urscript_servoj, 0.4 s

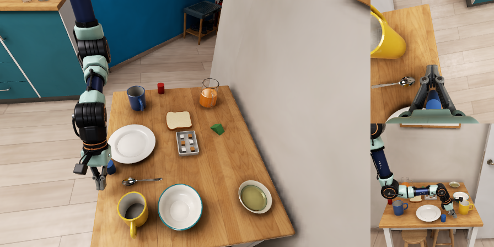R joints -5 1 91 -7 -64 15, 454 17 55, 47 -7 -88, -14 -99 0, 0. Torso joints 349. Camera 743 219 662, -64 13 -76, 14 99 5
servoj([-0.0941, 0.0147, 1.5867, -0.1219, -1.1242, 0.2578])
rq_move(255)
set_torso([0.349])

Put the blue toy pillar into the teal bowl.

servoj([-0.2005, -0.1690, 1.9252, -0.2018, -1.3236, 0.4462])
rq_move(99)
